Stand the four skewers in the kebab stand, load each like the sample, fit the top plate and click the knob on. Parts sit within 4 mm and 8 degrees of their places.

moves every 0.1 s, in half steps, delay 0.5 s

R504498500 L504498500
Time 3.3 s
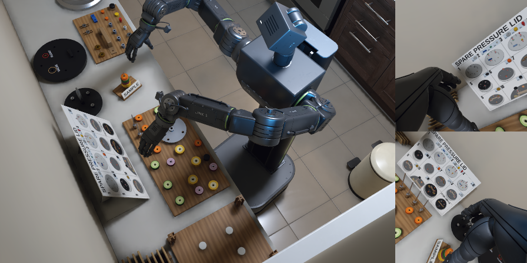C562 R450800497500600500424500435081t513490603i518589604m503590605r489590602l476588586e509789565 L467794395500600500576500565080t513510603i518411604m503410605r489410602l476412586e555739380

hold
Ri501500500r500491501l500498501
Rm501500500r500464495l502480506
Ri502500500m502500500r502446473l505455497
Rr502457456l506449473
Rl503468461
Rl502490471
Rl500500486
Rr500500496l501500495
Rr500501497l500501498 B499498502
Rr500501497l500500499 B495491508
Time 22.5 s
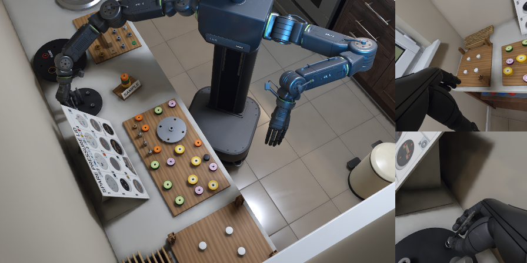C562 R369856473525596488457500410015t513523604i520550605m505552605r492536547l481535543e417793549 L572800410500600500535500594080t513510603i518411604m503410605r489410602l476412586e649759465

R568364475500488498500r500499503e497466512
R568368475500488498500m501501500r500500504l501499503
R564384473498488500500r500501502
R562408476500490500500l500500501
R564450475500488500500l500500501
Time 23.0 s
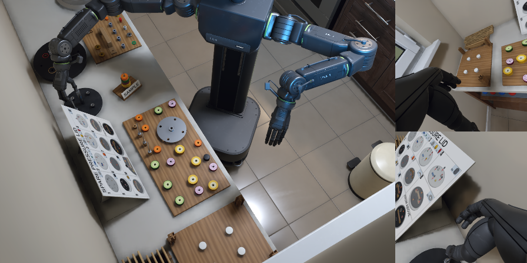C562 R377829469526596489461500408040t513513604i520566605m505565606r492534552l481533547e417785556 L572800410500600500535500594080t513510603i518411604m503410605r489410602l476412586e649759465

R568492473500488498500
R578538468500486498500
R588572464500484498500
R593594461500484498500
R597604461498484500500
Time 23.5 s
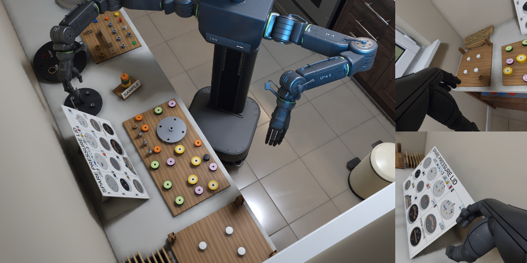C562 R389809464527596491468500405041t513512604i520566605m506566606r492534555l482533549e417780556 L572800410500600500535500594080t513510603i518411604m503410605r489410602l476412586e649759465

R599606461498482500500
R601608461498482500500
R601606459500482498500
R599608459500484498500
R599606459500484498500e504534446
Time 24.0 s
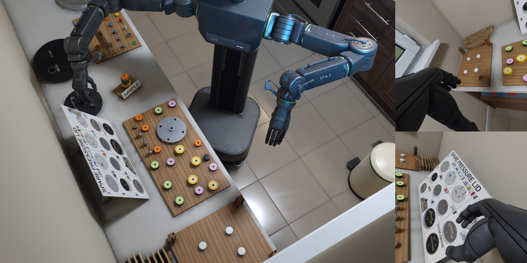C562 R405821457528596494478501403041t513512604i520566605m506566606r492534555l482533550e417783555 L572800410500600500535500594080t513510603i518411604m503410605r489410602l476412586e649759465

R599608461500484500500
R595604461498484500500
R590602466498484500500
R570586473498488500500
R549566482500492500500
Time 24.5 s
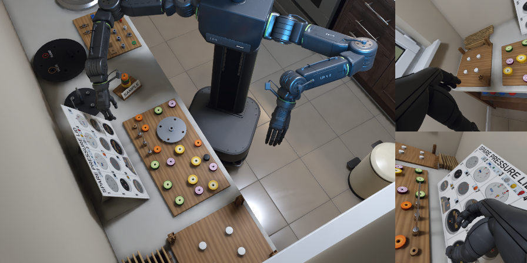C562 R424842449529596497489501401041t513512604i520566605m506566606r492534555l482533550e417789547 L572800410500600500535500594080t513510603i518411604m503410605r489410602l476412586e649759465

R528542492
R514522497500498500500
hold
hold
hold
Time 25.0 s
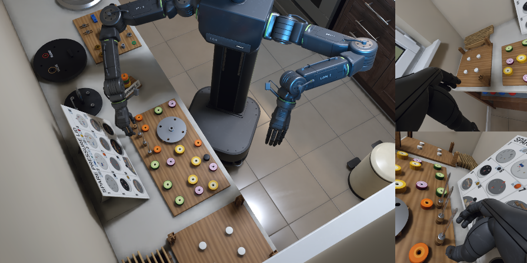C562 R439860443529596500498500400041t513512604i520566605m506566606r492534555l482533550e419797537 L572800410500600500535500594080t513510603i518411604m503410605r489410602l476412586e649759465

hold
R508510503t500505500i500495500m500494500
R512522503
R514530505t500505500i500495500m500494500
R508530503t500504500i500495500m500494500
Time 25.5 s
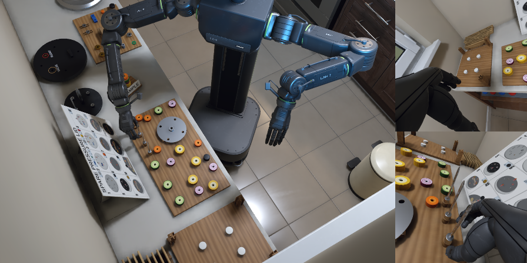C562 R441863442529596500499500400041t513512604i520566605m506566606r492534555l482533550e420798536 L572800410500600500535500594080t513510603i518411604m503410605r489410602l476412586e649759465

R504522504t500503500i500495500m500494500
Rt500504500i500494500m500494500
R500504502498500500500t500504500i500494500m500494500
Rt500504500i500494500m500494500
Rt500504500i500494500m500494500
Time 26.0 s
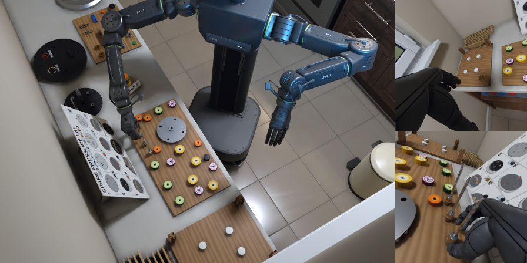C562 R442867442529596500499500400029t513518604i520560605m506559606r492534555l482533550e420800535 L572800410500600500535500594080t513510603i518411604m503410605r489410602l476412586e649759465

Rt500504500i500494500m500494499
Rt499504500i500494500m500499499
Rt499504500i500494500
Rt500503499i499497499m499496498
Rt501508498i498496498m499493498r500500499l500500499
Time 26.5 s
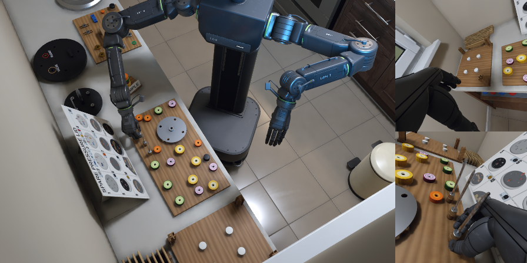C562 R442869442529596499499500400015t513523604i520551606m506550606r492534555l482533550e420801535 L572800410500600500535500594080t513510603i518411604m503410605r489410602l476412586e649759465

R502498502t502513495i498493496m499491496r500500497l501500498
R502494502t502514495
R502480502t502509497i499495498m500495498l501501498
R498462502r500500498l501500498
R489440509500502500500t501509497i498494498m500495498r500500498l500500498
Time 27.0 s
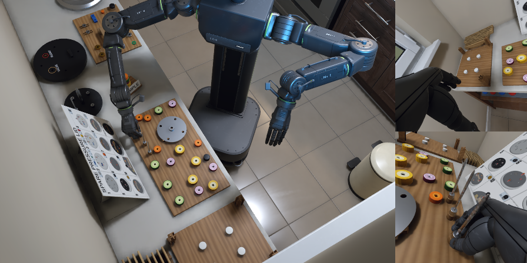C562 R442869442529596499499499400009t512526604i520547606m505548605r492534555l482533550e420801535 L572800410500600500535500594080t513510603i518411604m503410605r489410602l476412586e649759465

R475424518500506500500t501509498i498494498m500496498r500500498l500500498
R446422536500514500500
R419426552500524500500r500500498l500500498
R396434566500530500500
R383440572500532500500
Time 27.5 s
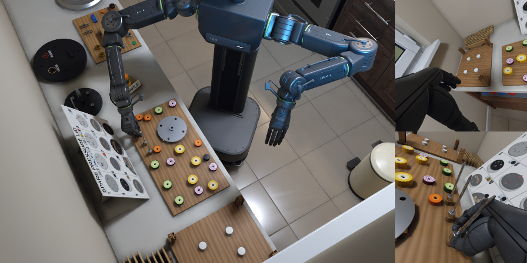C562 R442865443529596499499499400008t513526604i520547605m505546605r492534551l483533547e420799536 L572800410500600500535500594080t513510603i518411604m503410605r489410602l476412586e649759465

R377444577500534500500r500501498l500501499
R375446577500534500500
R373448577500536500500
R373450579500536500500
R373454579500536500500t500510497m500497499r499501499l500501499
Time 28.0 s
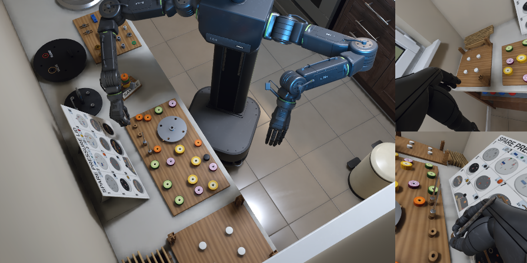C562 R427851451529596495484499401008t513526604i520547605m506546605r492534549l482533544e417791549 L572800410500600500535500594080t513510603i518411604m503410605r489410602l476412586e649759465

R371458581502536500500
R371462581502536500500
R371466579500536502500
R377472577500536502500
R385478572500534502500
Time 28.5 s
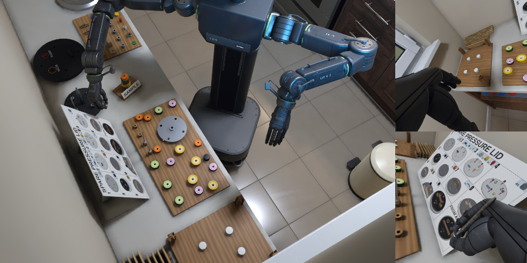C562 R403842466527596488462499408008t513526604i520547605m506546605r492535547l482534543e418784563 L572800410500600500535500594080t513510603i518411604m503410605r489410602l476412586e649759465

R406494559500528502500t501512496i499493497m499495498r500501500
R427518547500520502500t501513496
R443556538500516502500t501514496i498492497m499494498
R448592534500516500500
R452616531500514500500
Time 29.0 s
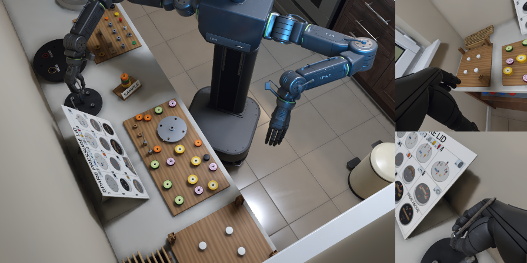C562 R378836480524596483441500419008t513526604i520547605m506547605r491535547l482535543e419780569 L572800410500600500535500594080t513510603i518411604m503410605r489410602l476412586e649759465

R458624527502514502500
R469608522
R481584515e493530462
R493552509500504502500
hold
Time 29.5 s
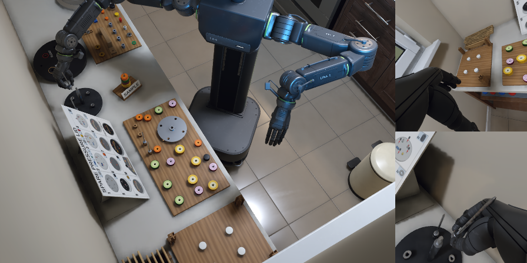C562 R366846487522595480432500427007t513527604i520547605m505546606r491536547l482535543e419783567 L572800410500600500535500594080t513510603i518411604m503410605r489410602l476412586e649759465

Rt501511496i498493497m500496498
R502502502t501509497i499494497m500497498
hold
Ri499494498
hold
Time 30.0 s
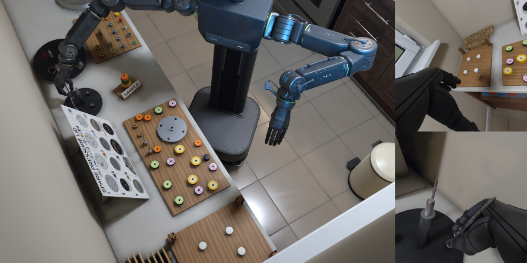C562 R361862490520596479429500430007t513527604i520547606m505546606r491536547l482535543e418788561 L572800410500600500535500594080t513510603i518411604m503410605r489410602l476412586e649759465

R502502502
R500506502
R500510502
R500512502
R502514502
R502514502
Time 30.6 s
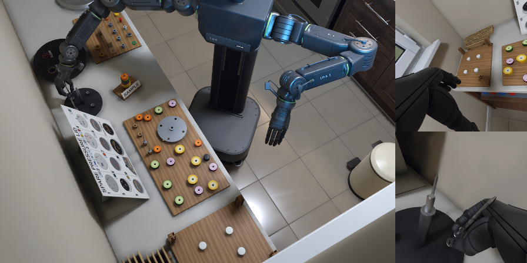C562 R361863490520596479429500430007t513527604i520547605m505547605r491536547l482535543e418788561 L572800410500600500535500594080t513510603i518411604m503410605r489410602l476412586e649758465

R502512500
R502512500
R502512500
R502512502
R502512502
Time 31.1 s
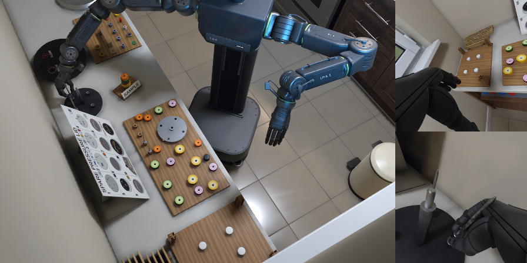C562 R361865490520596479429500430007t513527604i520547605m505547605r491536547l482535543e418790560 L572800410500600500535500594080t513510603i518411604m503410605r489410602l476412586e649758465

R502512502
R502510502
hold
Ri498493497m501497499
Rt500511496i498492497
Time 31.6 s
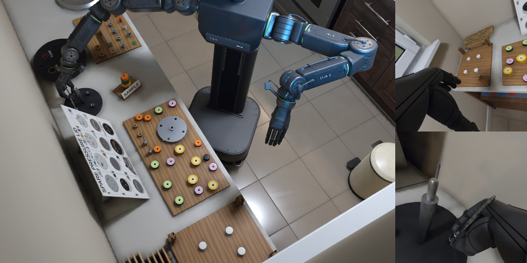C562 R361868490520596479429500430007t513527604i520547605m505547605r491536547l482535543e418791558 L572800410500600500535500594080t513510603i518411604m503410605r489410602l476412586e649758465

Rt501513496i498491497m500496499
Rt501514496
R502498502
Ri497491496m500495498
hold
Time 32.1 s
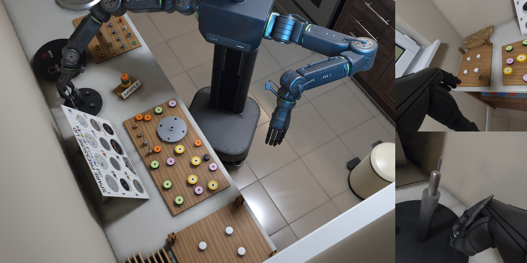C562 R361869490520596479428499430008t513527604i520547605m505547605r491536547l482535543e418792558 L572800410500600500535500594080t513510603i518411604m503410605r489410602l476412586e649758465

hold
hold
hold
Rt500508498i499495498m500497499
R500496502t500501500i500499500m500499500
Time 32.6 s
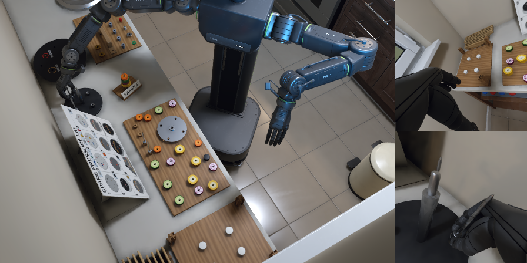C562 R361869490520596479428500430007t513527604i520547606m505547606r491536547l482535543e418792558 L572800410500600500535500594080t513510603i518411604m503410605r489410602l476412586e649758465

R500482502t500499500i500501500m500501500
R502462500t500499500i500501500m500502500
R508426497t500498500i500502500m500503500
R517392491t500498500i500503500m500503500
R529372484500498500500t500493500i500510500m500510500r500500501l500500501
R540368477t500488500i500514500m500515500r500498505l500498504
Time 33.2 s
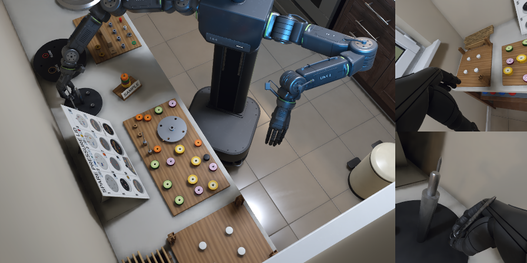C562 R361869490520596479429500430009t513526604i520548606m505547606r491536547l482535543e418792558 L572800410500600500535500594080t513510603i518411604m503410605r489410602l476412586e649759465

R542390475t500489500i500513500m500514500r500499504l500499503
R546416473t500494500r500498504l501499505
R561444462500498500500t500499500r500498503
R581460448r500499503l501499503
R602468435500496498500
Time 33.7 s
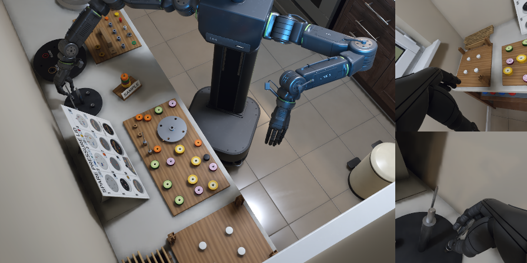C562 R363853489520596480429500430022t512520605i520555606m505555606r491536548l482535543e418784566 L572799410500600500535500594080t513510603i518411604m503410605r489410602l476412586e649758465

R617472424l500500501
R627474419498496498500r500500501
R628476417498496500500
R621480423498496500500
R611488430
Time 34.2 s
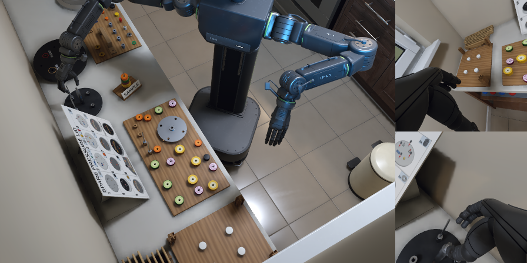C562 R374839481520596480429500429040t512513605i520565606m505566606r492533554l482533549e419781569 L572800410500600500535500594080t513510603i518411604m503410605r489410602l476412586e649758465

R600506437500496498500
R596524439
R600544437500496498500e491524436
R607558432e495530424
R613564428498496500500e498536416
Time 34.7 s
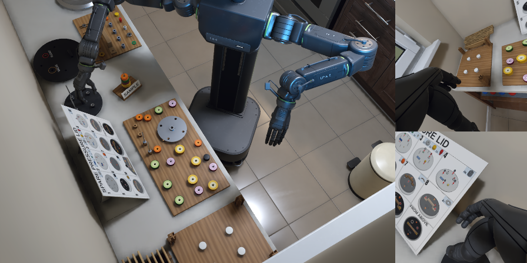C562 R397835466521596480431500427040t512513605i520565606m505566606r492533555l482533550e418782565 L572800410500600500535500594080t513510603i518411604m503410605r489410602l476412586e649758465

R615568426e504548410
R617570428500496500500e511554401
R617570428
R615570428500496500500
R607568432
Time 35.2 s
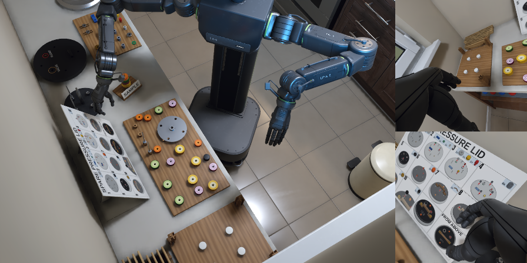C562 R416841453522596481433501426040t512513605i520565606m505566606r492533555l482533550e417787552 L572800410500600500535500594080t513510603i518411604m503410605r489410602l476412586e649759465

R586560446
R562550464498498500500
R535532481
R516518493
hold
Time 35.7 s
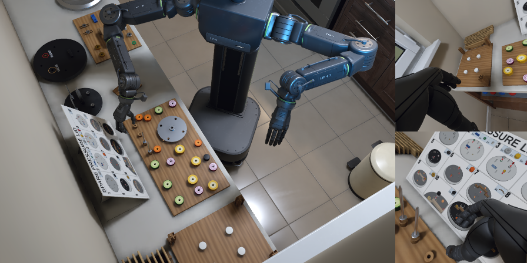C562 R438855439522596482434501425040t512513605i520565606m505566606r492533555l482533550e420798534 L572800410500600500535500594080t513510603i518411604m503410605r489410602l476412586e649758465

hold
hold
hold
R506512502t500505500i500494500m500494500
R510524501
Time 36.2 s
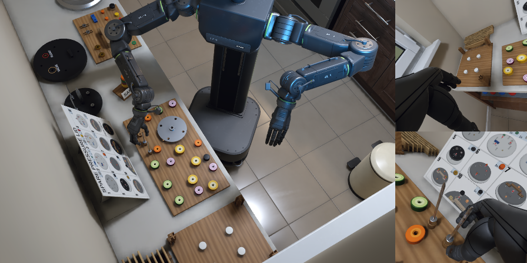C562 R448863433522596481435500424040t512513605i520565606m505566606r492533555l482533550e423804527 L572800410500600500535500594080t513510603i518411604m503410605r489410602l476412586e649759465

R510532501t500505500i500493500m500493500
R506532502t500505500i500493500m500493500
R502522502t500505500i500493500m500493500
Rt500505499i500493499m500493499
Rt500505500i500493499m500493499
Rt500504500i500494500m500494500
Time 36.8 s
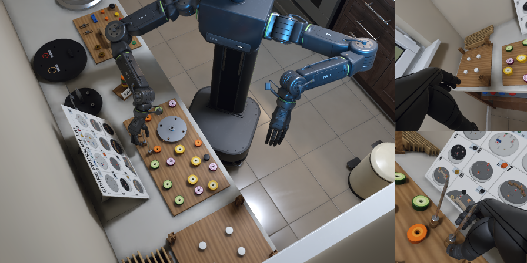C562 R449865433522596481435500424031t512517605i520560606m505561606r492533555l482533550e424805526 L572800410500600500535500594080t513510603i518411604m503410605r489410602l476412586e649758465

Rt500503500i500495500m500499500
Rt500505500i500501500
Rt500505500
Rt500503499i499496499m500497499
Rt501507498i498491498m500493498r500501499l500500499
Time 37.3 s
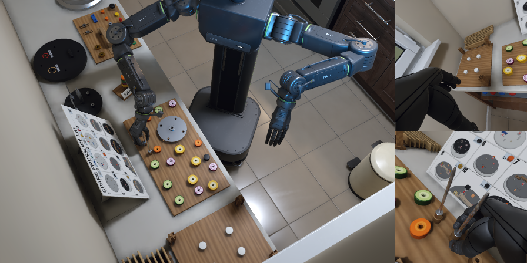C562 R449869433522596481435500424014t513524604i520550605m505551606r492533555l482533550e425807526 L572800410500600500535500594080t513510603i518411604m503410605r489410602l476412586e649758465

Rt501512495i498488496m499491496r500500497l500500498
Rt501513495l501500498
R500494502t501511496i499493497m499494497r500500498l501500498
R500480502t501509497i499495498m500495498r500500498l501501498
R498464504r500500498e492480501
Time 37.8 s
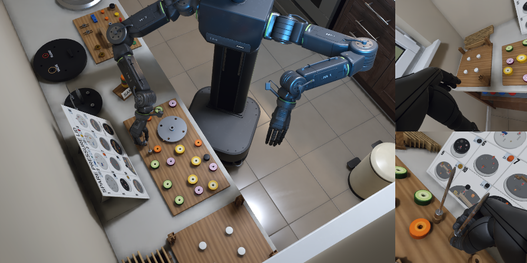C562 R449869433522596481435500424010t513527605i520549606m506550605r492533555l482533550e425807526 L572800410500600500535500594080t513510603i518411604m503410605r489410602l476412586e649759465

R489448511500504500500t502509498r500500498l500500498e485470513
R476440524500506500500r500500498l500500498e480464525
R449446550500512500500e475462550
R425458574500516500500
R404472593500520500500t501509497r500501499l500501498
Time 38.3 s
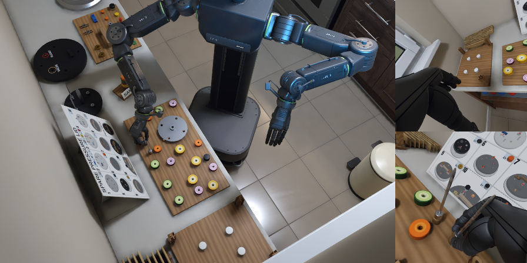C562 R449868433522596481435500424007t512527604i521546605m505548605r492533551l483534547e424806526 L572800410500600500535500594080t513510603i518411604m503410605r489410602l476412586e649759465

R395482604500522500500t501511496i498495498m500495498
R389486606500524500500t501512496i498494498r500501499
R387486608500524500500t501513496m500494498
R387486608502524500500i498493497m500494497r500501499
R387486608502524500500
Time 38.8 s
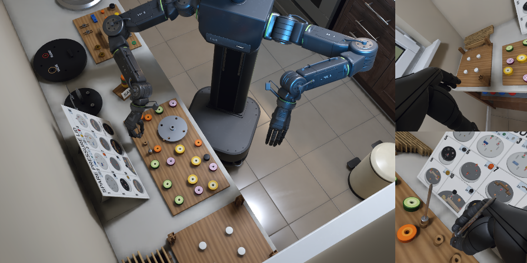C562 R441858440521596480431500428007t513527604i521546605m505548605r492533549l482534545e420799537 L572800410500600500535500594080t513510603i518411604m503410605r489410602l476412586e649759465

R387488608502524500500m499493497
R387488608500524502500r499501499
R387488608500526502500
R387488608500526502500m500494497
R389494608500524500500
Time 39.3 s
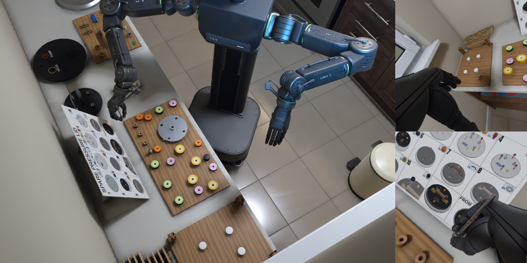C562 R420856460518596477420500439007t513528604i520546605m505548605r492535548l482535543e417790557 L572800410500600500535500594080t513510603i518411604m503410605r489410602l476412586e649759465

R389502608502524500500
R397518602502522500500
R408534589502520502500
R434544565500516502500
R461546541
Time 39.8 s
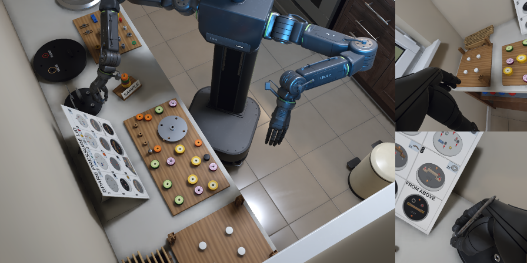C562 R398854480514596474412500453007t513528604i520546605m505548605r491536547l482535543e420780572 L572800410500600500535500594080t513510603i518411604m503410605r489410602l476412586e649758465

R481534521
R495520508
hold
hold
hold
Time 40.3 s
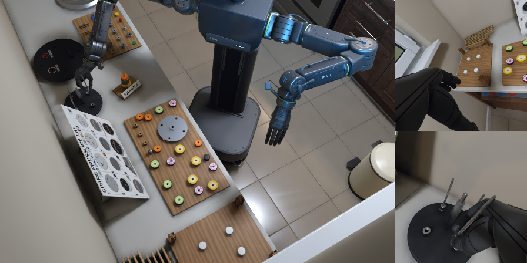C562 R380859497510596473406500465007t513528604i520546605m505548605r491536547l482535543e421778576 L572800410500600500535500594080t513510603i518411604m503410605r489410602l476412586e649758465

hold
R502500502
R502504502i498493498
R502510502t500514496
R502512502
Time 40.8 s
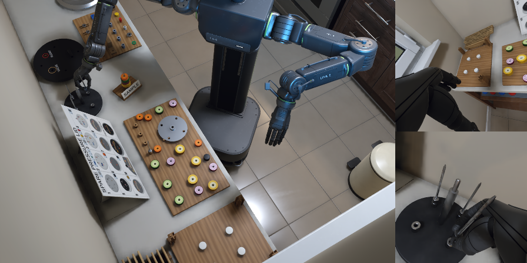C562 R378863498510596473406500467007t513528604i520546605m505548605r491536547l482535543e421778575 L572800410500600500535500594080t513510603i518411604m503410605r489410602l476412586e649758465

R502514500
R502514500
R502512502
R502512502
R502512502
R500512502
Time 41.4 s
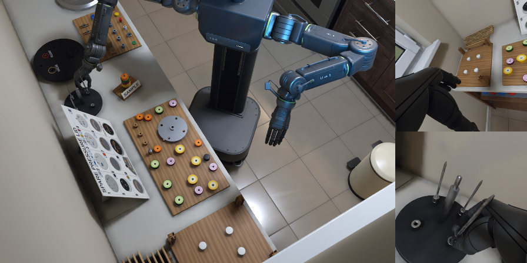C562 R378864498510596473406500467007t512528604i520546606m505548605r491536547l482535543e421779574 L572800410500600500535500594080t513510603i518411604m503410605r489410602l476412586e649758465

R500512502
R502514502
R502512502
R502510502
hold
